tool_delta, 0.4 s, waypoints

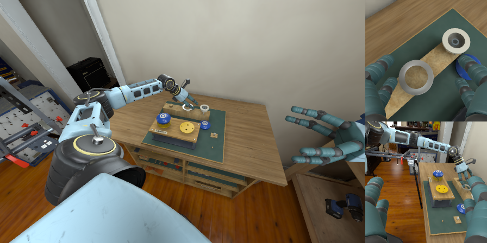R 288 241 188, -91 17 38, 38 -7 92, 112, tips 19 -66 131, 19 66 131, -19 66 131, -19 -66 131. L 42 463 608, 55 76 34, 54 -2 -84, 87, tips 19 52 131, 19 -51 132, -19 -52 131, -19 52 131. Camera 611, 0 73 69, 100 0 0

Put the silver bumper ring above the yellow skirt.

R500500500500500500500 L504480516511500490501t500501500i500500500m500500500r500499499
